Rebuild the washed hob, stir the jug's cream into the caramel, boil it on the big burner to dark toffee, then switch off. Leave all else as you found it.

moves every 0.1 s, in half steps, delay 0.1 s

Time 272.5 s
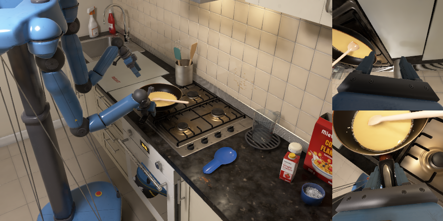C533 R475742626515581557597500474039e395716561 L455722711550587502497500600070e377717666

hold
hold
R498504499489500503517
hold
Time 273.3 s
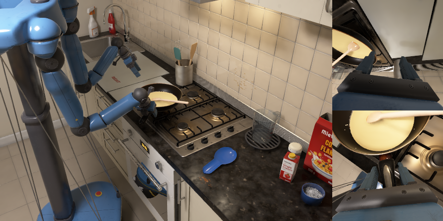C533 R474743626514583553597500474056e396715562 L455722711550587502497500600070e377717666

R497488493
R495466482
R491442469
R489422458
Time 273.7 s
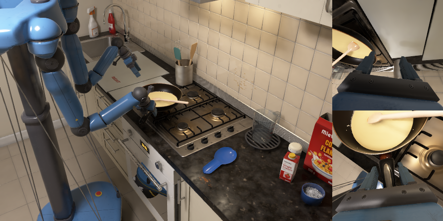C533 R474741625514583553597500474056e396715561 L455722711550587502497500600070e377717666

R504428448495506504472
R533454440489514510500
R557482436483520513500
R572506439480526513500
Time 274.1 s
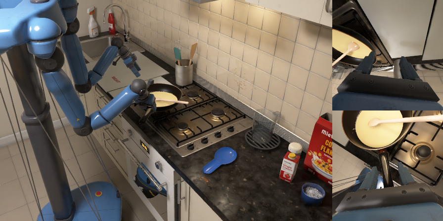C533 R476725613514586550595502469056e402714562 L454722711550587502497500600070e377717666

R577518442479528515500
R577522442479528515500
R575520441479528515500
R573520440477528514500
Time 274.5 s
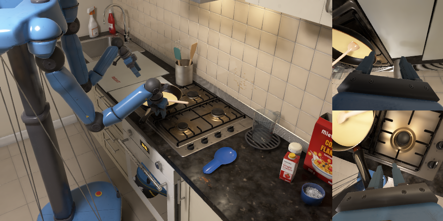C533 R490728601513593535588506452028e416710563 L455722711550587502497500600070e377717666

R575520441478528512500
R577520442480530513500
R574518443479530515500
R574518443477528514500
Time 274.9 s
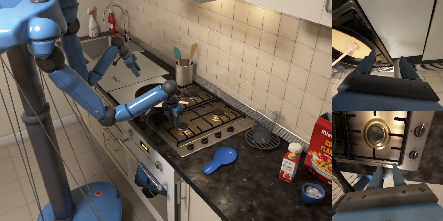C533 R509733586506599516572506431028e431702564 L454722711550587502497500600070e377717666

R572524446478526512500
R564534451482524510500
R546540465489518507500
R520540484493508503500
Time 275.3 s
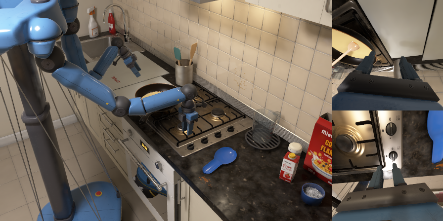C533 R524739574497600500557502418028e447688564 L455722711550587502497500600070e377717666

R505530496
R500514500
hold
hold
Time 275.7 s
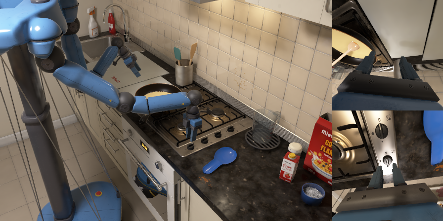C533 R527745572495600497554500416028e450685564 L455722711550587502497500600070e377717666

hold
R502518501502500497500
R502532501504502493500
R500536500504502493500
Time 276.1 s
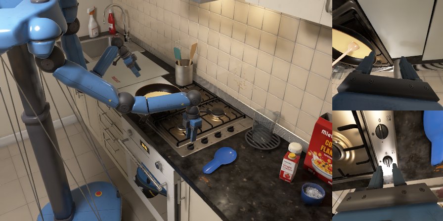C533 R527745572496600497554500416028e450685563 L455722711550587502497500600070e377717666

R500534500503500495500
R500530500
R500522500
R500512500
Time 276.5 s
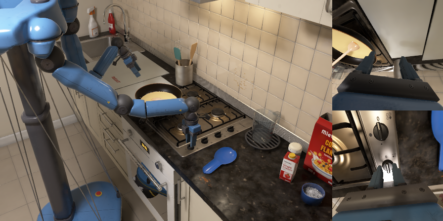C533 R527754572500600500553500415028e448687563 L455722711550587502497500600070e377717666

hold
hold
R500498500500500500472
hold
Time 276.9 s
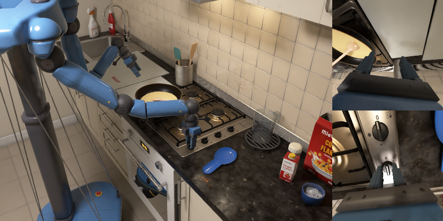C533 R527756572500600500553500415028e448687563 L455722711550587502497500600070e377717666

hold
hold
hold
hold
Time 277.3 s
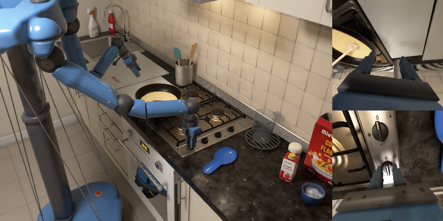C533 R527756572500600500553500415028e449687563 L455722711550587502497500600070e377717666

hold
hold
hold
hold
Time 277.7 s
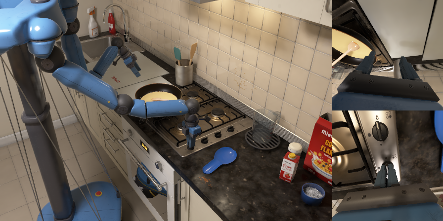C533 R528756572500600500553500415009e449687563 L455722711550587502497500600070e377717666

hold
hold
R497500501500488500500
R497500501500474500500
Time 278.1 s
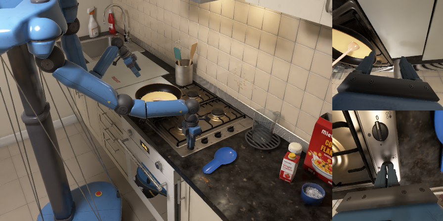C533 R528756572500600500553500415009e449687563 L455722711550587502497500600070e377717666

R497500501500456500500
R497498501500442500500
R497498501500430500500
R498498499500424500500
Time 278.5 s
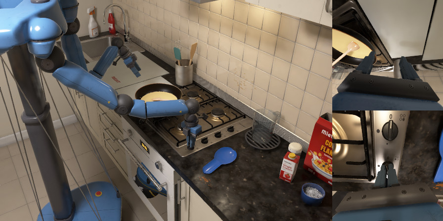C533 R527756572500600500572500431009e448687563 L455722711550587502497500600070e377717666

R498498499500422500500
R498498499500422500500
R498498499500424500500
R500498500500426500500
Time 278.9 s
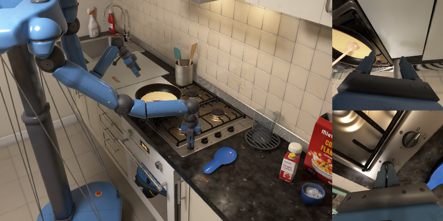C533 R527756572500600500599500488009e448687563 L455722711550587502497500600070e377717666

R500498500500430500500
R500498500500436500500
R500498500500450500500
R500498500500466500500
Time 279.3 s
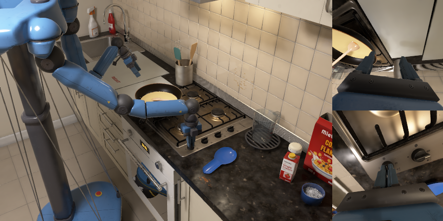C533 R527756572500600500592500539009e448687563 L455722711550587502497500600070e377717666

R500498500500482500500
hold
hold
hold
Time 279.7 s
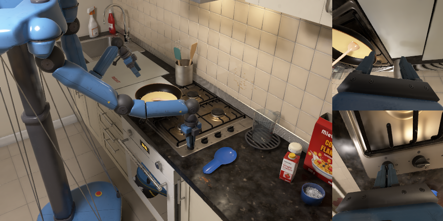C533 R527756572500600500585500553009e448687563 L455722711550587502497500600070e377717666

hold
hold
hold
hold
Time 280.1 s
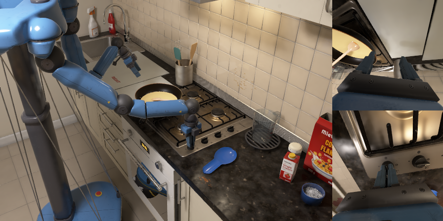C533 R527756572500600500585500553009e448687563 L455722711550587502497500600070e377717666

hold
hold
hold
hold
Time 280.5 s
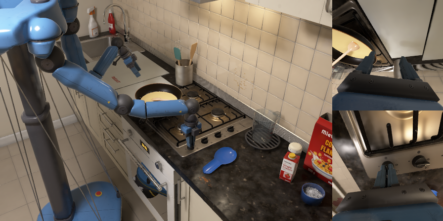C533 R527756572500600500585500553009e448687563 L455722711550587502497500600070e377717666

hold
hold
hold
hold
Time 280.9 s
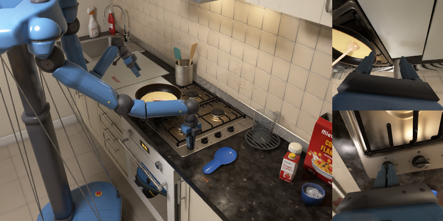C533 R527756572500600500585500553009e448687563 L455722711550587502497500600070e377717666

hold
hold
hold
hold
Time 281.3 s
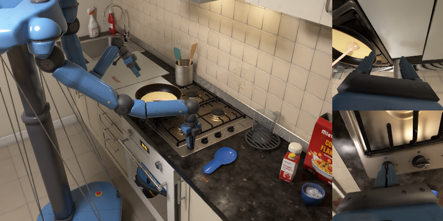C533 R527756572500600500585500553009e448687563 L455722711550587502497500600070e377717666

hold
hold
hold
hold
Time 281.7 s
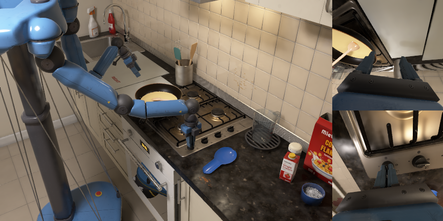C533 R527756572500600500585500553009e448687563 L455722711550587502497500600070e377717666

hold
hold
hold
hold
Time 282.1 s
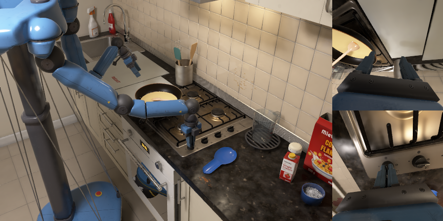C533 R527756572500600500585500553009e448687563 L455722711550587502497500600070e377717666

hold
hold
hold
hold
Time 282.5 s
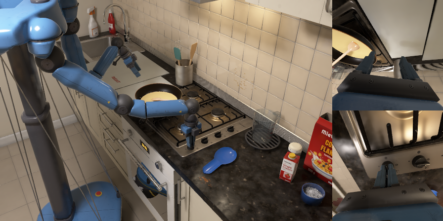C533 R527756572500600500585500553009e448687563 L455722711550587502497500600070e377717666

hold
hold
hold
hold
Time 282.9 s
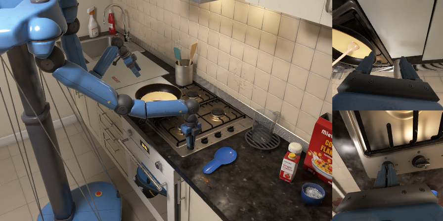C533 R527756572500600500585500553009e448687563 L455722711550587502497500600070e377717666

hold
hold
hold
hold
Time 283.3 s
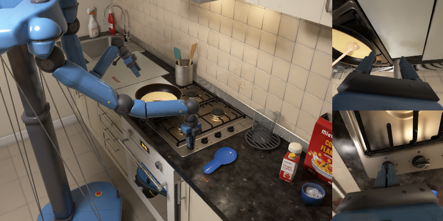C533 R527756572500600500585500553009e448687563 L455722711550587502497500600070e377717666

hold
hold
hold
hold
